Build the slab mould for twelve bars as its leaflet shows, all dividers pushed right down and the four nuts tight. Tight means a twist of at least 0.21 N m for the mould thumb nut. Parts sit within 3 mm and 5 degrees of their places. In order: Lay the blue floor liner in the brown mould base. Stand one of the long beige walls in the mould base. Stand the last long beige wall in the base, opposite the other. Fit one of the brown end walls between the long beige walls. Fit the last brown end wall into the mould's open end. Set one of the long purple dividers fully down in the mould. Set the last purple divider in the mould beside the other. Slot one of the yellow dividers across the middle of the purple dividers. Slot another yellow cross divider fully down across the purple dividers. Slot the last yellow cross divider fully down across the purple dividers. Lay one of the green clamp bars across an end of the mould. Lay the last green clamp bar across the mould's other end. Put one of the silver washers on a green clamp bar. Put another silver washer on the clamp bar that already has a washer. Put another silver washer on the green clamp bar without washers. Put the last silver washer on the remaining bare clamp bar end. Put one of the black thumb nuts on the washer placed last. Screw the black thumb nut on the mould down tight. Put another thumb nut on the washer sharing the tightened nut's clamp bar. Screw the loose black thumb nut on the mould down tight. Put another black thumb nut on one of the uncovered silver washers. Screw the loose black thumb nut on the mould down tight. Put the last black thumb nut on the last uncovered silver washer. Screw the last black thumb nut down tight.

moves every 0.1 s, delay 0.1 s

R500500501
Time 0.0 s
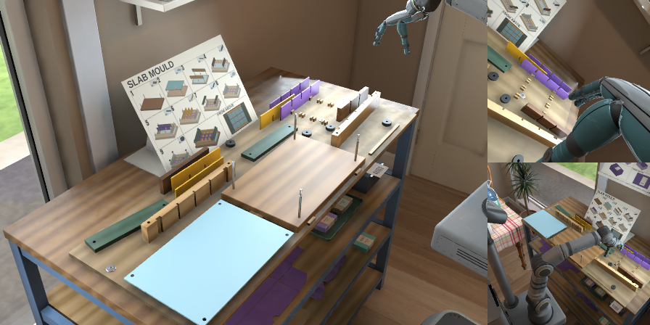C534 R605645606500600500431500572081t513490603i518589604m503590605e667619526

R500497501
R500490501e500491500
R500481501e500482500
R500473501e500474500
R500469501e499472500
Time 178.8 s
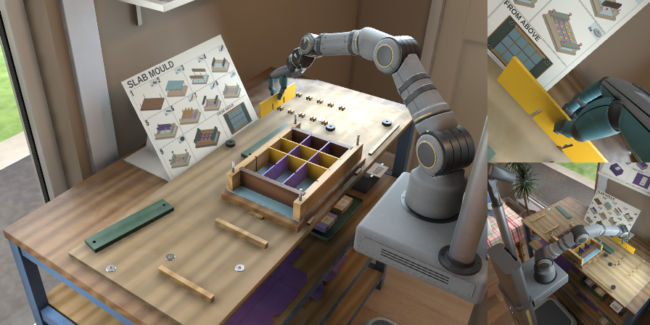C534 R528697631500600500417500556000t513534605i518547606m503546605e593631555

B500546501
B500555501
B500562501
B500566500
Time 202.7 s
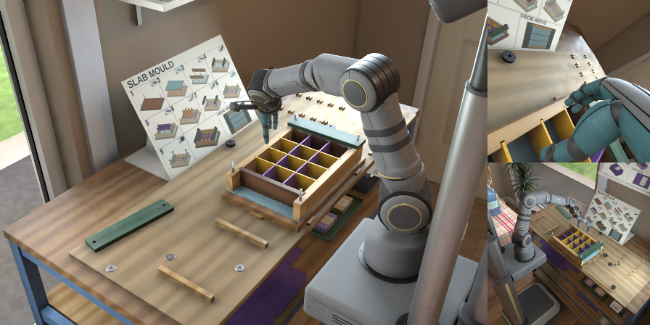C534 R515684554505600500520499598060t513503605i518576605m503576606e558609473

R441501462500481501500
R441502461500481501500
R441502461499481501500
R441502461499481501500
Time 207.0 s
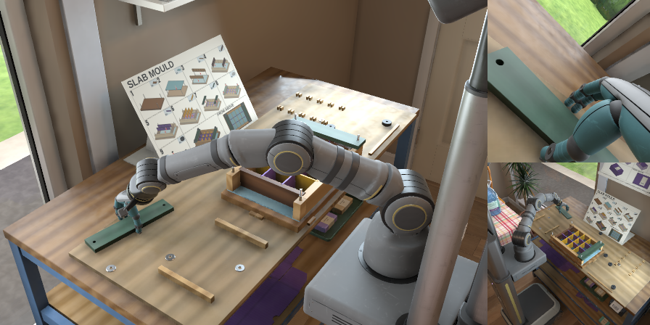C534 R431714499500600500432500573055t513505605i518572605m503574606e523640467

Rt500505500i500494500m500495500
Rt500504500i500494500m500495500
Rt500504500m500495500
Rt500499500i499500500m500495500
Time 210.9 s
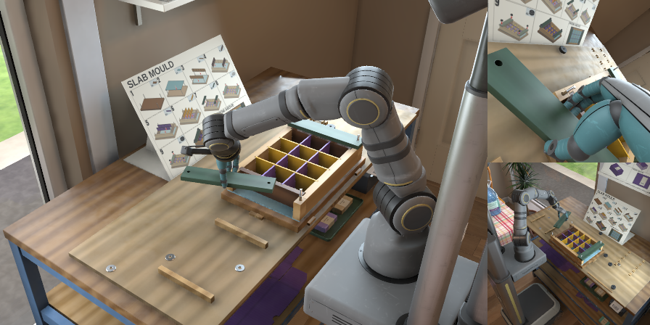C534 R494688512499600500529500596044t513510604i518566605m503566605e555610460

R554484512500526499500
R543491510500521499500
R529498507500514499500
R517502504500508499500
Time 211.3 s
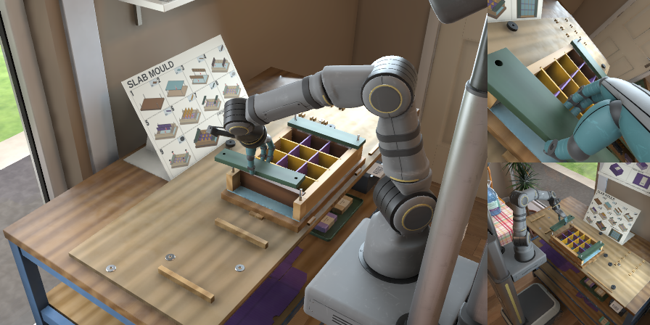C534 R512683515500600500557500582043t513510604i518566605m503566605e566606463

hold
R503502501
hold
hold
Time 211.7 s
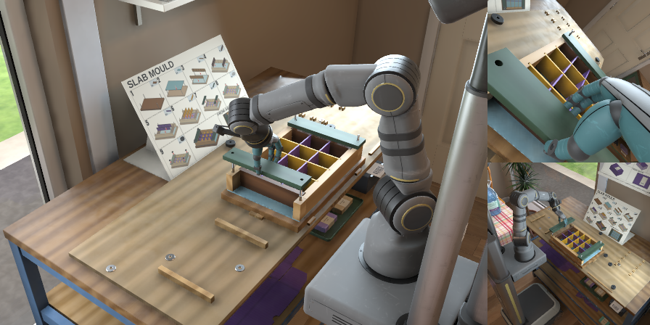C534 R514684516500600500559500581043t513510604i518566605m503566605e566606463

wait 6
R500504501500501500500
R500507501501501500500
R500509501
R499507501
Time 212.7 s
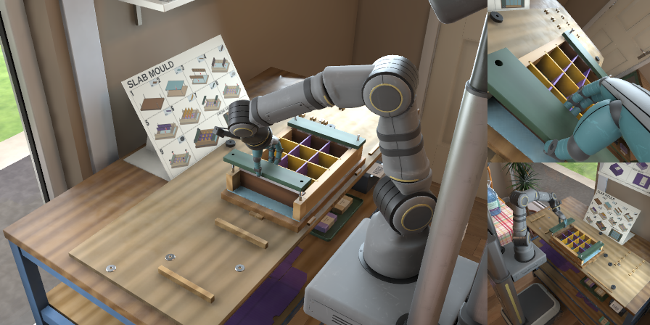C534 R514686516500600501560499580043t513510604i518566605m503566605e565606463

R500506501
R500505501
R500504501
R500503501
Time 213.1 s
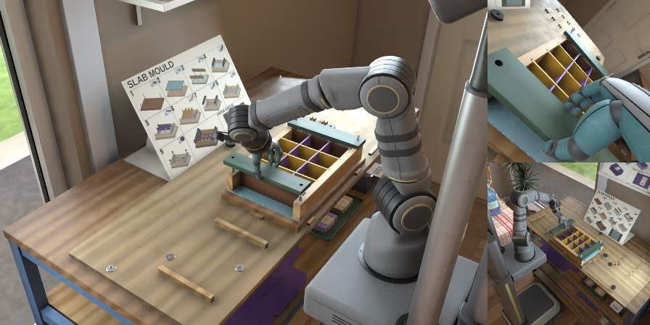C534 R514688516500600501560499580043t513510604i518566605m503566605e564606463

R500503501
R501503501
R500503501
hold
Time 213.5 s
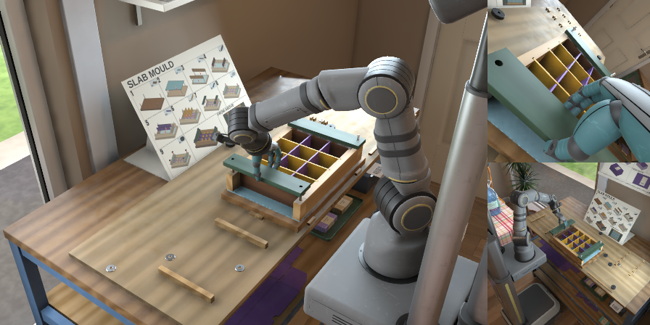C534 R514689516500600501560499580043t513510604i518566605m503566605e564607463

hold
hold
R501503500
R500507500
R500512501
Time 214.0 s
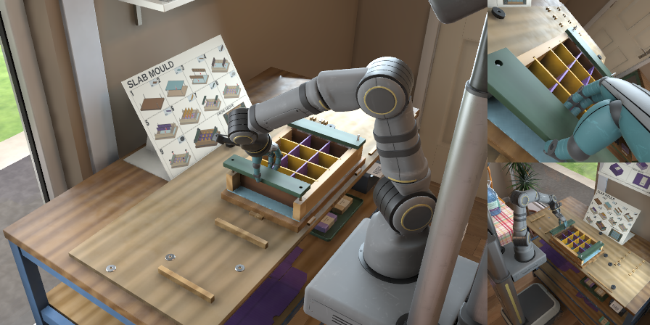C534 R514690516500600501560499580043t513510604i518566605m503566605e563607463

R500513501
R500513501
R500510501
R500507501
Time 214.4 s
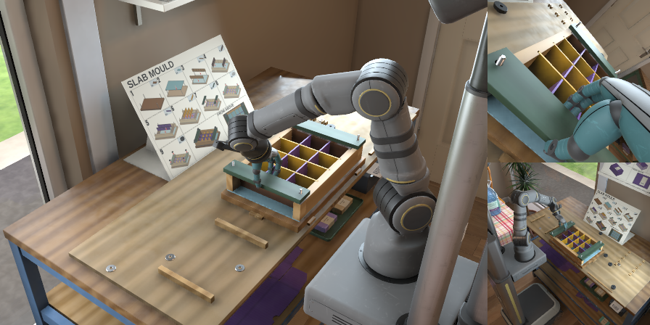C534 R514694516500600501560499580043t513510604i518566605m503566605e560608462

R500504501
hold
R500501501
hold
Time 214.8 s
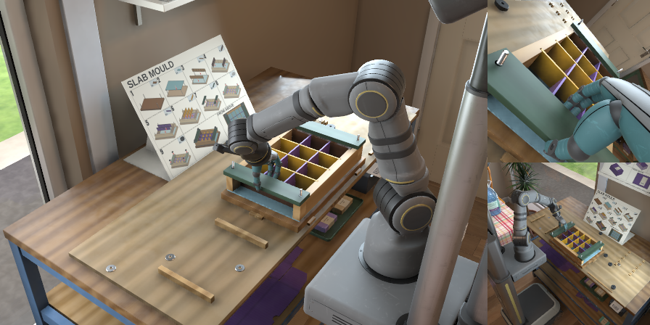C534 R514695516500600501560499580043t512510604i518566605m503567605e560608462

hold
Rt501506500i500497500m500498500
Rt500500501i500500501m500499500
Rt500499500i500501500m500501500
Rt500499500i500502500m500502500
Rt500498500m500503500
Rt500497500i500503500m500503500
Rt500495500i500506500m500506500
Rt500497500
hold
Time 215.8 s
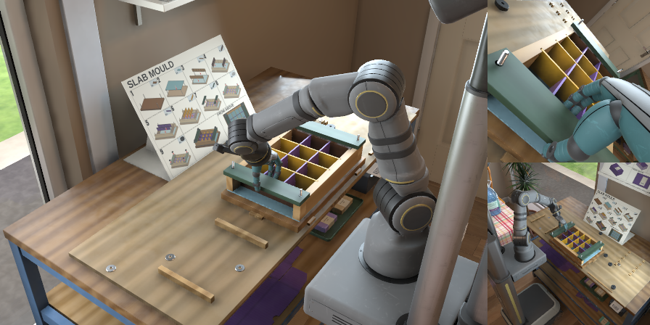C534 R514696516500600501560499580054t512505604i518572606m503572606e560608462

hold
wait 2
R500496500
R500487500
R500479500
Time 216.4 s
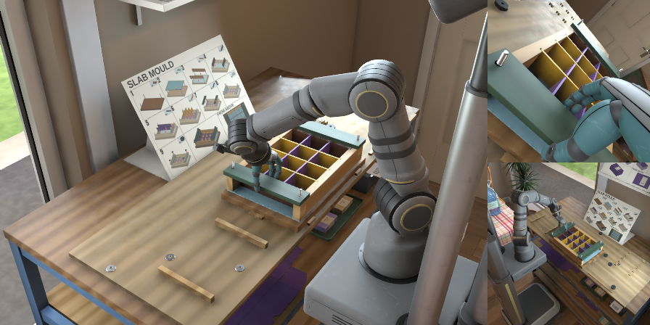C534 R514694516500600501560499580057t512504604i518574606m503574605e560608462

R501475501
R501479501
R500487501
R500494501
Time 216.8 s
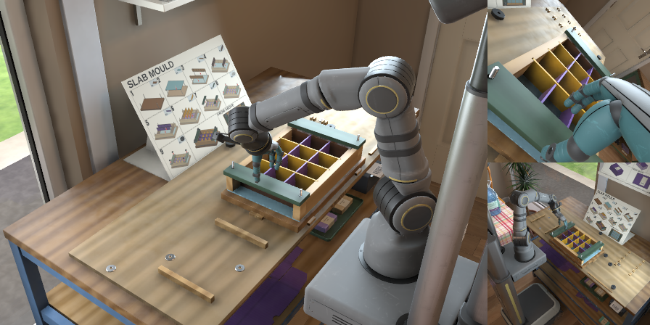C534 R514687516500600501560499580057t512504604i518574606m503574605e564606463

hold
hold
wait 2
Rt500498500i499503500m500496499
Rt500494500i497508500m500481492
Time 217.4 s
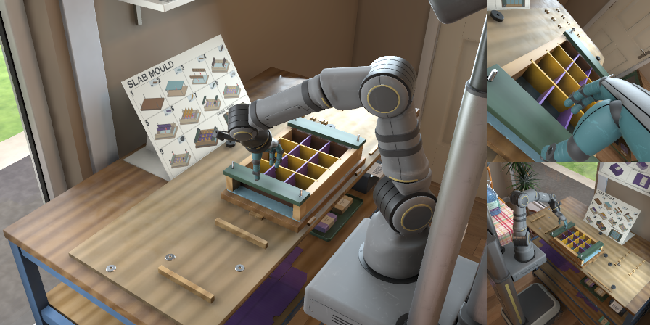C534 R514687516500600501560499580058t512504604i518575606m503574605e565606463

Rt500489500i496512499m501468477
Rt501488499i496512498m502468466
Rt500491498m502480466
Rt500495499
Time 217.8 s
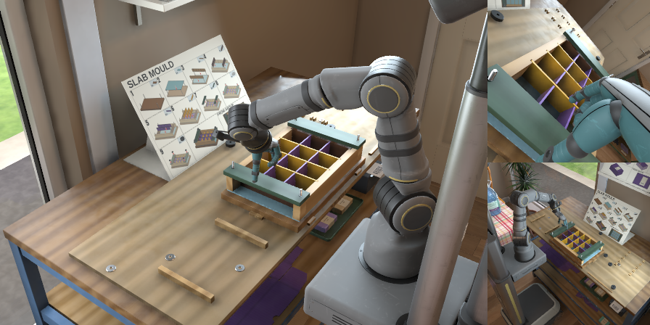C534 R514687516500600501560499580059t513492604i514589604m505538573e565606463

hold
Rt500499500m500500497
Rt500508501i499497501
R498498500t500511498i499492501
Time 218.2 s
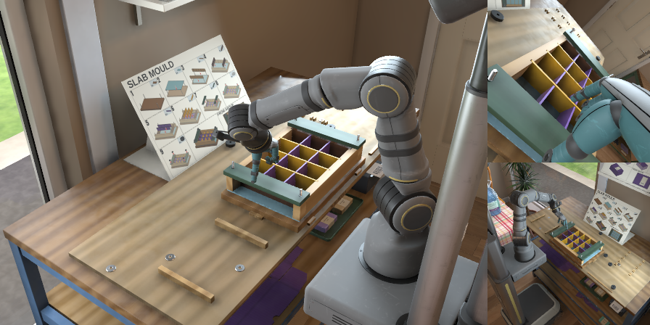C534 R514687516500600501560499580059t512491604i513589604m505536563e565606463

R495496498500497500500t501514493i500489497
R487496493500492500500t500512488i500488493
R477498487500487500500t500510488i500488486
R465504480500480500500t500511492i500490489
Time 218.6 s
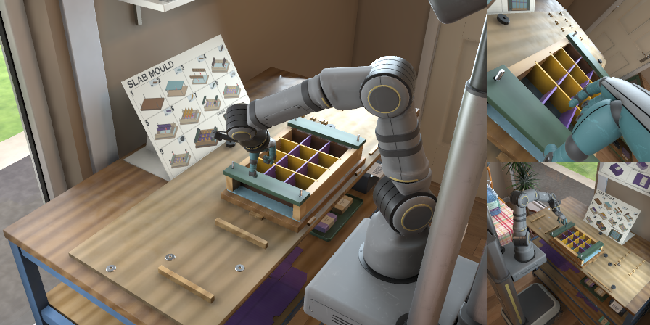C534 R510686514500600502554499584034t513508594i513573598m505536563e564606462

R456510474500475500500t501510496i501490493
R450515470500471500500t500504500i501500500m500500499
R447516469499469500500t500508499i501491498m500500498
R446517469499468500500t500502500i500496500m500500499
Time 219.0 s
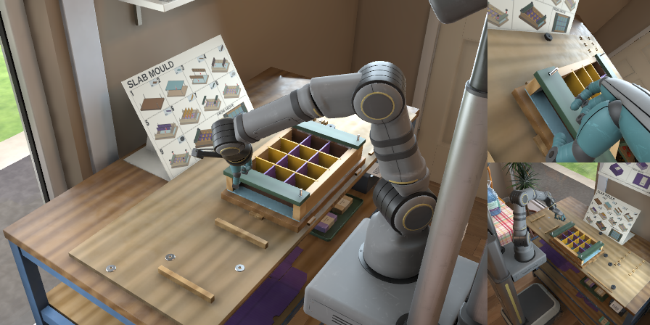C534 R495690504500600502526498597022t513516591i514565592m505537562e558608459

R446518468499468500500
R446518468499467501500m500500501
R446518468499468501500t500500499i500495499
R446518469499468501500t501509497i502488495m500500498
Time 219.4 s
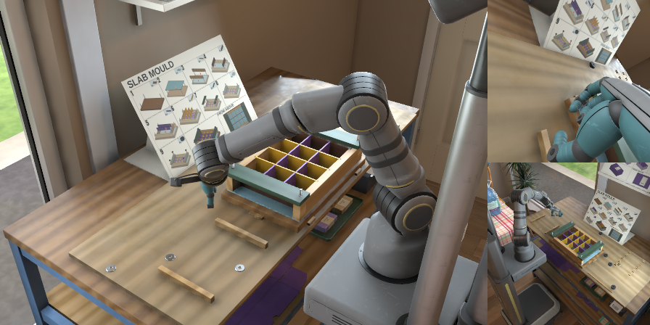C534 R477696494500600501489499599018t513518590i514560591m505537562e550612456

R446518469500468501500t501500500i500501500m500500501
R445518468500467501500i499504502m500500501
R445517469499467501500i499507503m500500501
R445517469499468501500
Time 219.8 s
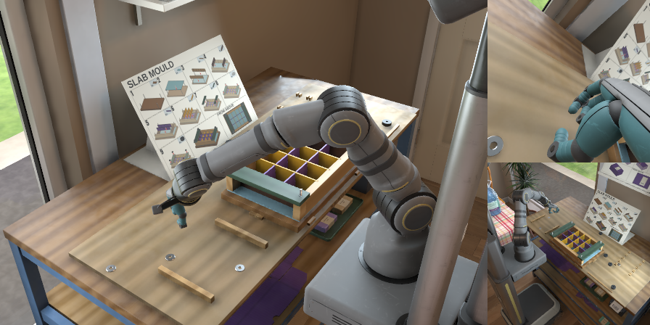C534 R458702483500600501453499588017t514519590i514560592m505536563e542618454

R446517469499468501500
R446518469499468501500
R447517470499468501500
R450516473499471501500
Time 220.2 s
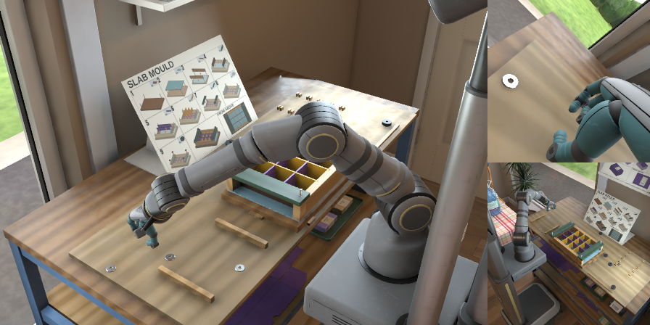C534 R440708472501600500424500565018t514518590i514561592m505536562e532627456

R456514476499474501500
R467510482500480501500
R477507488500486501500
hold
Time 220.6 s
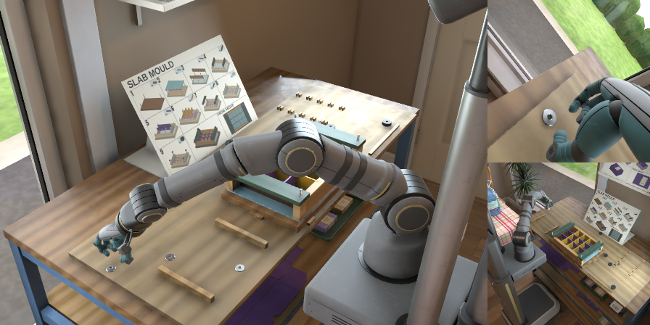C534 R428712465501600500411500545018t514518590i514561592m505536562e526635459

R494501499499497501500
hold
hold
hold
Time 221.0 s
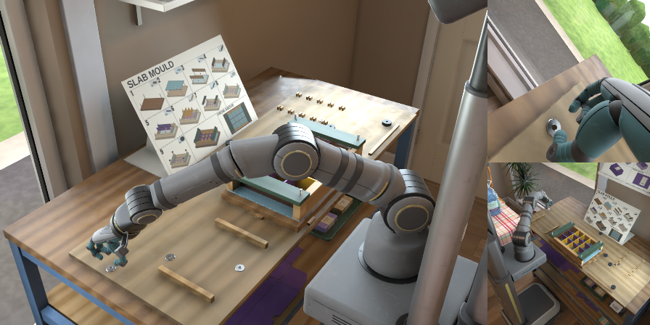C534 R426713464500600500409500541018t514518590i514561592m505536562e524638460

R502504500
R503509501
R503512500
R502512501
R500509501
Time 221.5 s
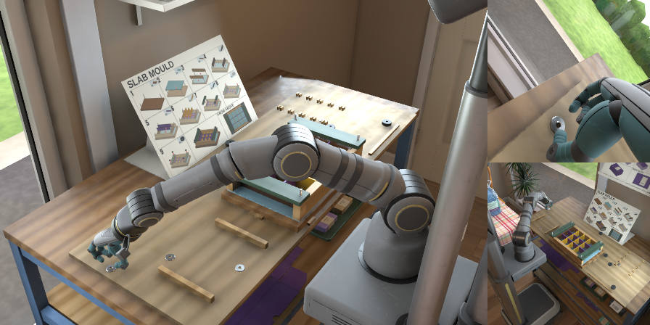C534 R426715464500600500409500541018t514518590i514561592m505536562e524639460

R500507501
hold
hold
R501501501
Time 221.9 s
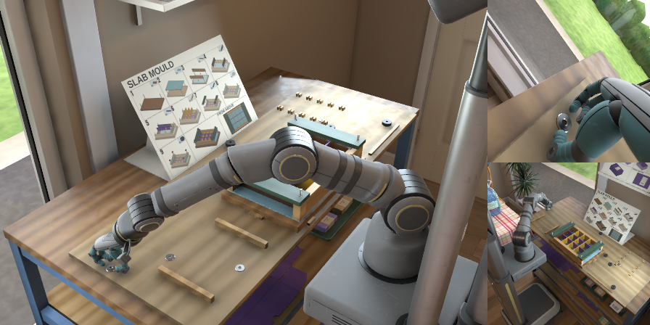C534 R426718464499600500409500541018t514518590i514561591m505536562e523640460

hold
hold
Rt500505500i500495500
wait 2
Ri500495500
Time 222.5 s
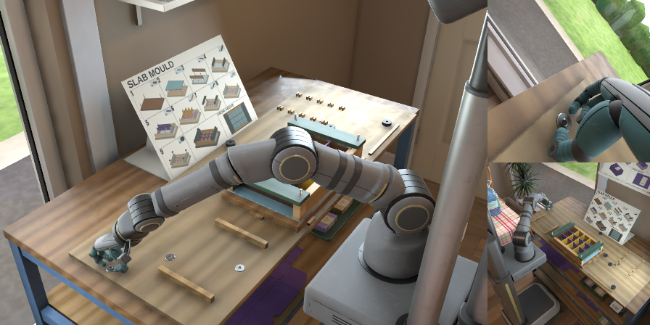C534 R426718464499600500409500541012t514522590i514557591m505536562e523640460

hold
Rt500501500i500496500
Rt500502500i500496501
Rt500503500i500496501
Rt500500499i500499500
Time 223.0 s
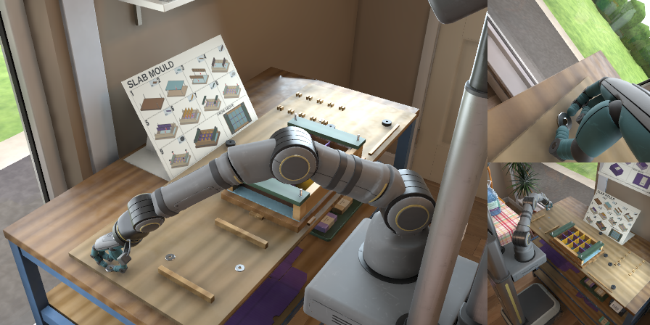C534 R426718464499600500409500541009t514524591i515553592m505536562e523640460

Rt500502498i500497498m500500498
Ri501497498m500500497
Rt501504499i501496498
Rm500500497
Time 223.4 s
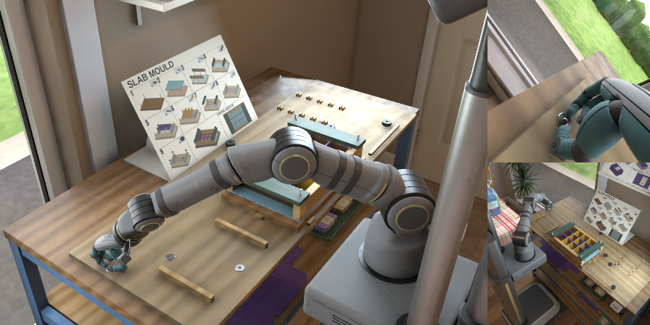C534 R426718464500600500409500541008t514524590i515553591m505536560e523640460

Rm500500497
Rt500503499
Rm500500497
R500500501
R500497501
R500493501
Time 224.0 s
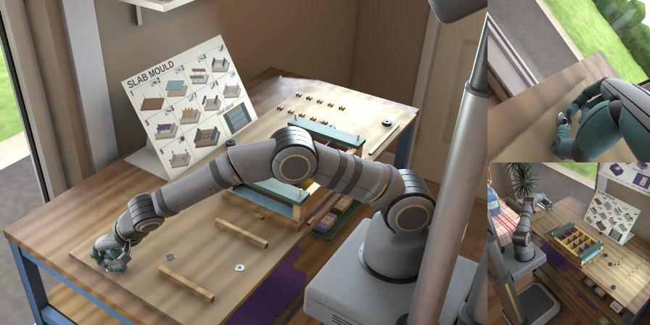C534 R426718464500600500409500541008t515524590i515553591m505537555e523640460

R501489501
R501487501
R505489504500502500500
R509491509500504500500
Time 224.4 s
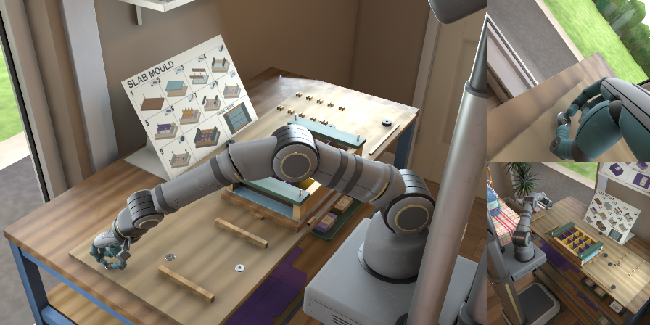C534 R426715464500600500409500541008t515524590i515553591m505536555e524639460

R518490518500509500500m500501499
R526488526499514500500
R535485535499518500500
R541483540499522501500
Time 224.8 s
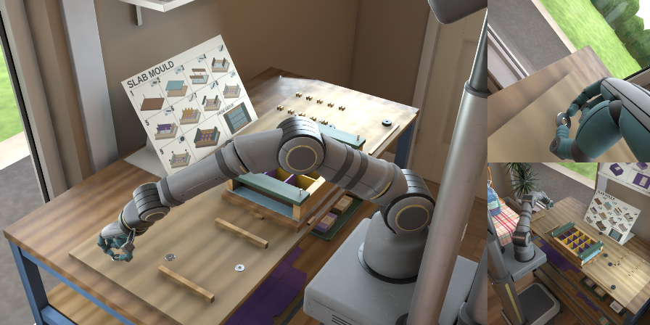C534 R432711470499600499414500551008t515524590i515553591m505537554e529631460

R545481544499523501500
R546480545499524501500
R547480545499524500500
R547481545499524500500
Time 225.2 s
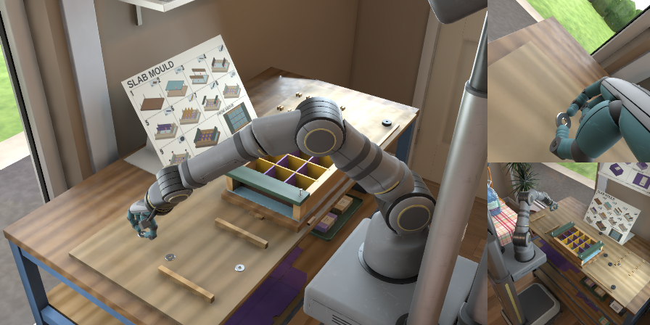C534 R447705484497600498430499572008t515524590i515553591m505537554e538621459

R546481545499525500500
R546481545499525500500
R546480545500524501500
R546480545500524501500
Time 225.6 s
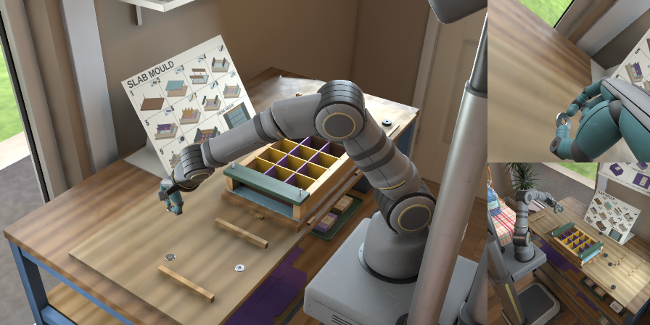C534 R462699499496600498453500588008t515524590i515553591m505537554e547614460

R546480545500524501500
R546481545499525500500
R546481545499524500500
R545481544500524501500
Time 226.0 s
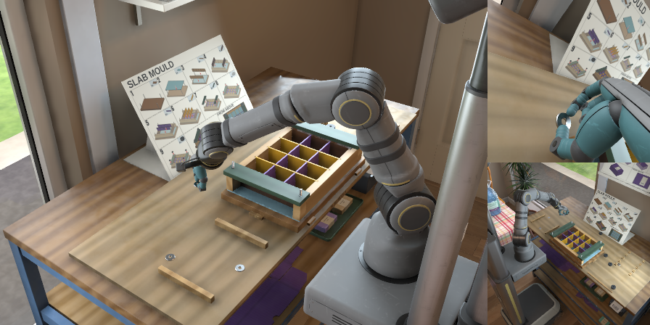C534 R478692513494600499480500598008t515524590i515553591m505537554e554610463

R542483541500522501500
R537485536500519501500
R528489528500515500500
R519492519500510500500
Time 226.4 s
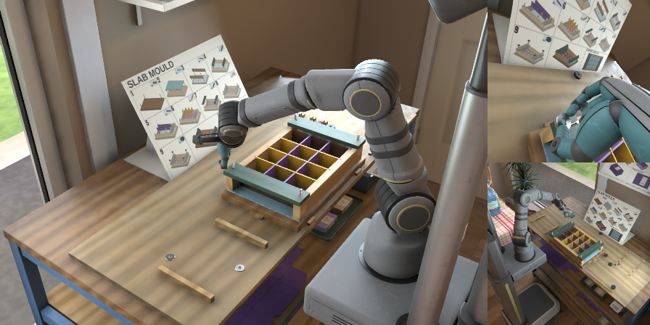C534 R491687527492600500504500600008t515524590i515553591m505537554e559608465

R510495511
R505498505500503500500
hold
hold
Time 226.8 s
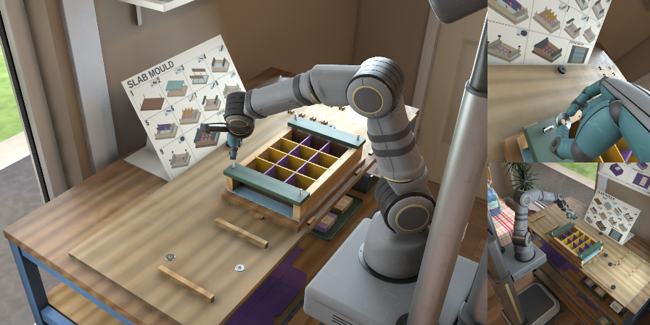C534 R495685530492600500511500599008t515524590i515553591m505537554e560608465

hold
R498505501500500498500
R498510501500500497500
R498513501500500497500
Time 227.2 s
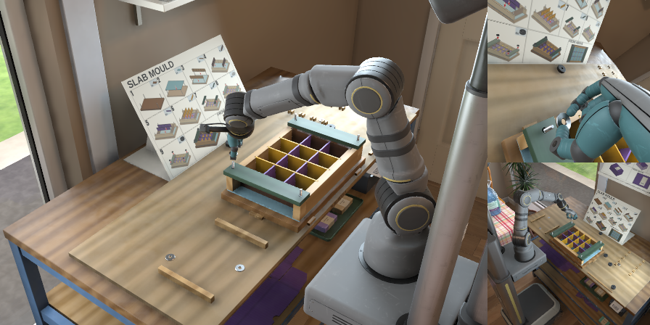C534 R495686530493600501512500599008t515524590i515553591m505537554e559608465

R499512501
R500509500
R500507500
R500505500
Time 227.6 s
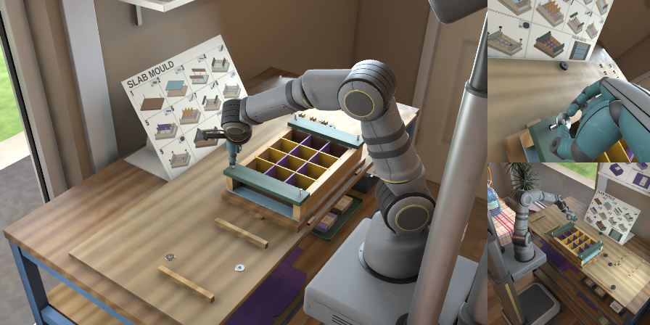C534 R494690530495600501512500599008t515524590i515553591m505537554e556609465

R500504501
R500504501
R500503501
R500503501
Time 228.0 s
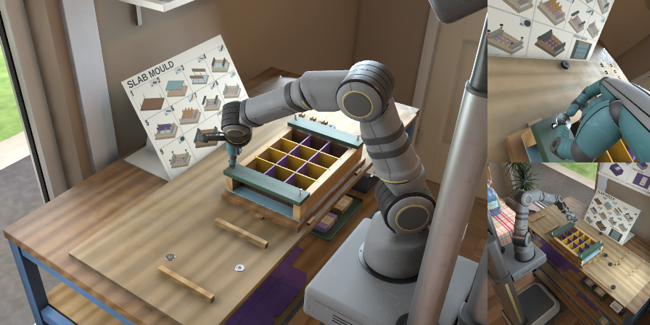C534 R495692530495600501512500599008t515524590i515553591m505537554e555610465

hold
hold
hold
R500503500
R500506500
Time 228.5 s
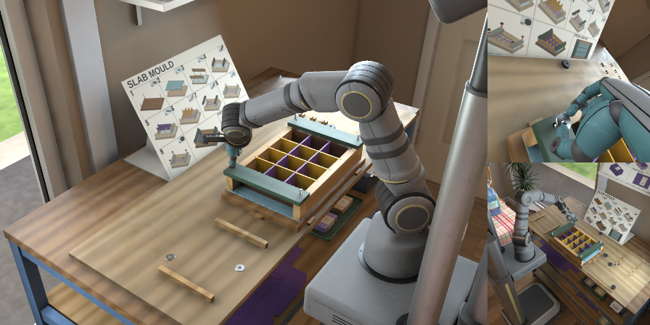C534 R494692530495600501512500599008t515524590i515553591m505537554e555610465

R500509500
R500508501
R500507501
hold
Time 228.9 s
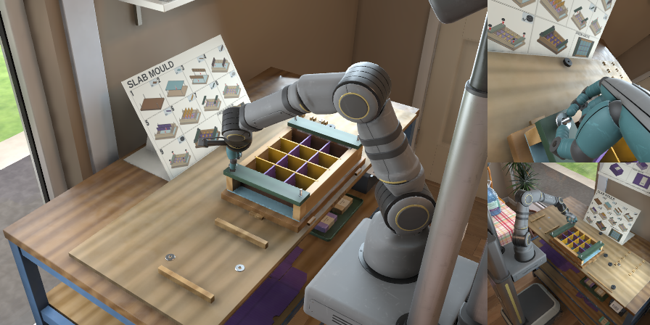C534 R494695530495600501512500599008t515524590i515553591m505537554e554610465

hold
R500501501
hold
hold
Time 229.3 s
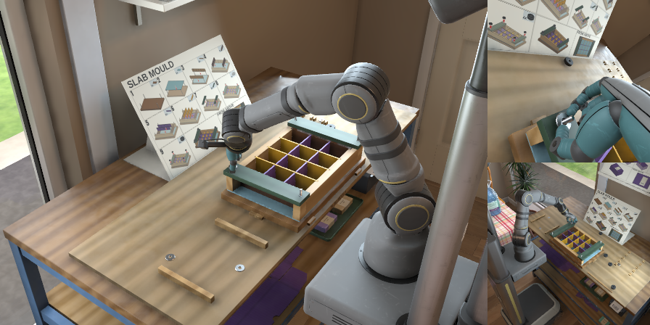C534 R494696530495600501511500599008t515524590i515553591m505537554e553611465

hold
Rt500502499i500497499
Rt500501500i500499500
Rt500499500i500501500
R500499500t500498500i500502500
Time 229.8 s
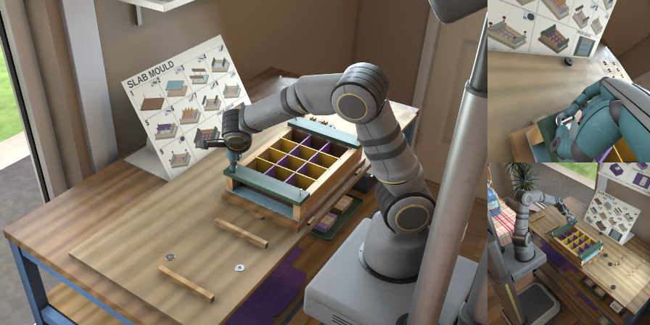C534 R494696530495600501512500599008t515524590i515553591m505537554e553611465

Rt500497500i500503500
Rt499494500i499507500m500499503
Rm500500505
Rm500499506
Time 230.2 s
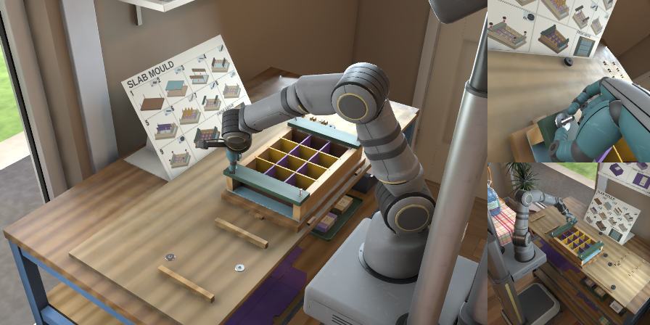C534 R494695530495600501512500599016t514519590i514559591m505537557e553611465

Rt500499500m500500505
hold
Rm500500502
hold
hold
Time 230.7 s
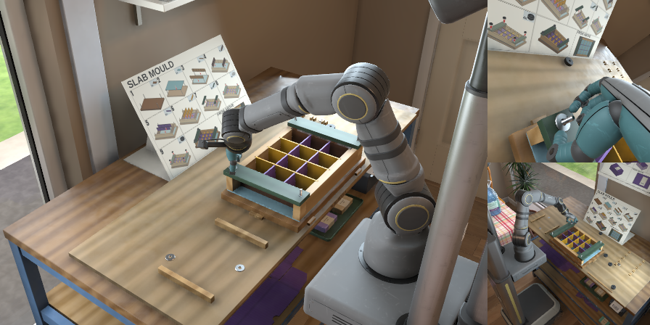C534 R494695530495600501512500599018t514518590i514560591m505536562e553611465

R500495501
R500489501
R500479500
R499472498500499500500
R495471491500498499500
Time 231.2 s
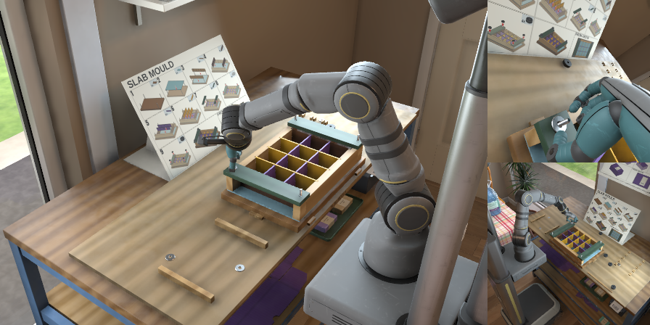C534 R494691530495600501512500599018t514518590i514560591m505536562e556609465

R489477482500496499500
R481492470500494499500
R475508460500491499500
R470520453500490499500
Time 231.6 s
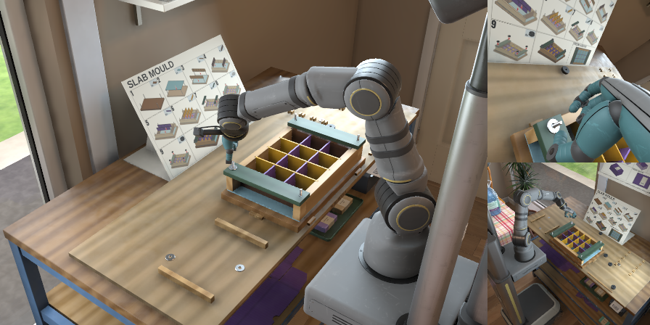C534 R490685523495600501507500600018t514518590i514560591m505536562e558609464

R468527449500489499500
R467529447500489499500
R467530446500489499500
R468530446499489499500
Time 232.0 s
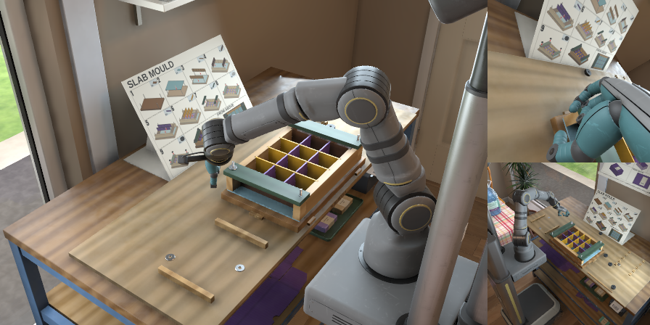C534 R481692508497600501496499600018t514518590i514560591m505536562e553611460

R468530447499489499500
R467530446499488499500
R468529447500489499500
R470527451500490499500
